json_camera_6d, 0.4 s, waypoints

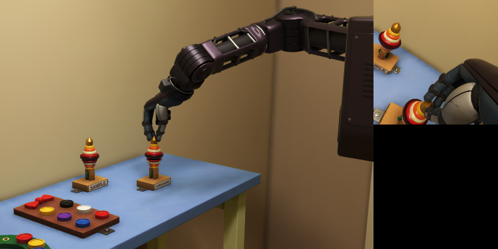R -71 27 1289, -7 98 19, -70 -18 69, 3, tips 11 32 103, 20 49 105, 5 49 105, -8 35 50, -18 34 45. Camera 424, 2 -98 -22
{"arm": {"position": [-0.071, 0.027, 1.289], "rotation": [-0.709, 0.083, -0.700, -0.702, -0.184, 0.688], "gripper": 0.003, "thumb": [0.011, 0.032, 0.103], "index": [0.020, 0.049, 0.105], "middle": [0.005, 0.049, 0.105], "ring": [-0.008, 0.035, 0.050], "little": [-0.018, 0.034, 0.045]}}

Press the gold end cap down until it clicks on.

{"arm": {"position": [-0.071, 0.045, 1.292], "rotation": [-0.708, 0.090, -0.700, -0.704, -0.167, 0.691], "gripper": 0.000, "thumb": [0.017, 0.062, 0.088], "index": [0.017, 0.032, 0.098], "middle": [0.004, 0.035, 0.097], "ring": [-0.008, 0.035, 0.049], "little": [-0.018, 0.035, 0.044]}}
